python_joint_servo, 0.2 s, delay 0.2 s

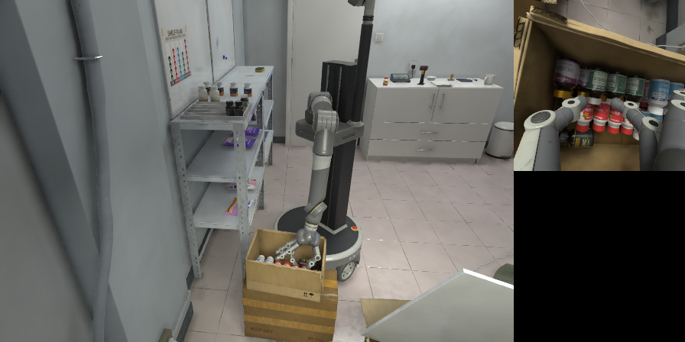R joints -47 81 -3 93 35 -19 63, 504 358 506, 38 12 -92, 70 -68 20, 40, tips 0 -33 176, 30 122 159, 0 30 178, -30 124 157. Torso joints 740. Base. Camera 1325 1140 1577, -53 -72 -46, -80 60 -3
arm.servo_j([-0.818, 1.418, -0.058, 1.615, 0.604, -0.325, 1.105])
arm.gripper.move(0.040)
arm.move_thumb(0.000, -0.033, 0.176)
arm.move_index(0.030, 0.122, 0.159)
arm.move_middle(0.000, 0.030, 0.178)
arm.move_ring(-0.030, 0.124, 0.157)
torso.move(0.740)
base.move(0.000, 0.000, 0.000)

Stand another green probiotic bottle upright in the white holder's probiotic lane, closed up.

arm.servo_j([-0.812, 1.520, -0.055, 1.515, 0.610, -0.329, 1.101])
arm.move_index(0.030, 0.126, 0.156)
